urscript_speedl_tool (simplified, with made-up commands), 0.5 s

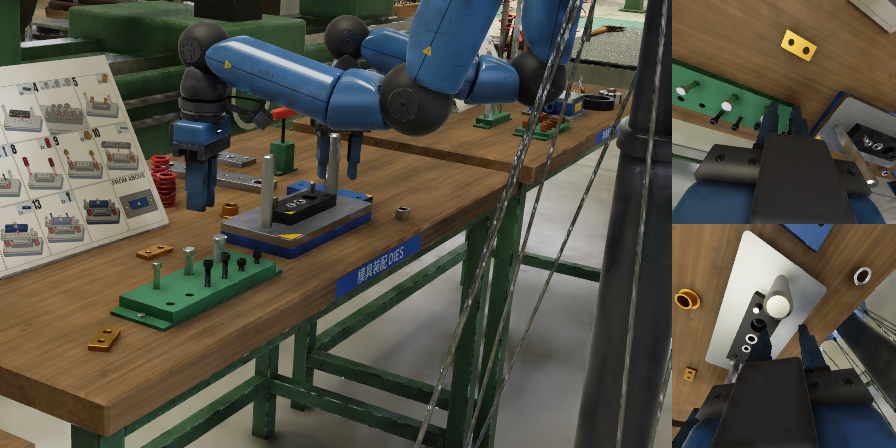R 31 429 1642, -1 100 0, 98 1 20, 41. L -172 427 1414, 0 100 0, 30 0 95, 19. Base. Camera 529, 2 30 95, 100 -7 0

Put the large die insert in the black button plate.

right: speedl(in_tool([0.072, 0.207, 0.038, -0.01, 0.00, 0.42]), a=5)
right: rq_move(144)
left: speedl(in_tool([0.000, 0.000, 0.000, 0.00, 0.00, 0.00]), a=5)
left: rq_move(205)
set_base([0.000, 0.000, 0.000])
